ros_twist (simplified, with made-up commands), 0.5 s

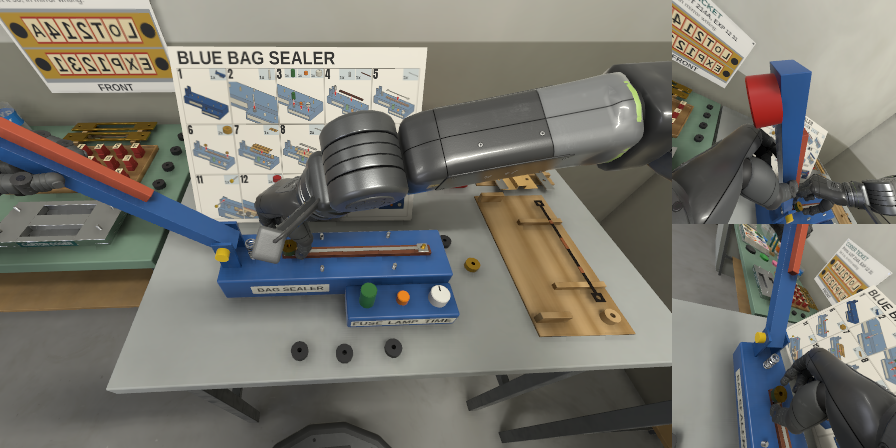R 425 45 88, 0 0 -100, 67 74 0, 17, tips 15 24 124, 15 70 126, 7 44 74, -10 41 66, -21 39 59. L 432 269 243, -3 -99 -17, -100 3 0, 16, tips 15 -25 124, 15 -66 126, 6 -45 62, -10 -43 55, -22 -41 51. Base. Head -4 40. Camera 167 -4 446, 63 -6 -77, -7 -100 1

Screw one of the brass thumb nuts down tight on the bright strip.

right_twist: {linear: {x: 0.000, y: -0.001, z: -0.003}, angular: {x: 0.00, y: 0.00, z: -0.03}}
right_gripper: {position: 0.009}
right_thumb: {thumb_x: 0.000, thumb_y: 0.011, thumb_z: 0.000}
right_index: {index_x: 0.000, index_y: -0.013, index_z: 0.000}
right_middle: {middle_x: 0.000, middle_y: 0.000, middle_z: 0.000}
right_ring: {ring_x: 0.000, ring_y: 0.000, ring_z: 0.000}
right_little: {little_x: 0.000, little_y: 0.000, little_z: 0.000}
left_twist: {linear: {x: 0.000, y: 0.000, z: 0.000}, angular: {x: 0.00, y: 0.00, z: 0.00}}
left_gripper: {position: 0.001}
left_thumb: {thumb_x: 0.000, thumb_y: 0.000, thumb_z: 0.000}
left_index: {index_x: 0.000, index_y: 0.000, index_z: 0.000}
left_middle: {middle_x: 0.000, middle_y: 0.000, middle_z: 0.000}
left_ring: {ring_x: 0.000, ring_y: 0.000, ring_z: 0.000}
left_little: {little_x: 0.000, little_y: 0.000, little_z: 0.000}
cmd_vel: {linear: {x: 0.000, y: 0.000}, angular: {z: 0.000}}
head: {pan: 0.00, tilt: 0.00}
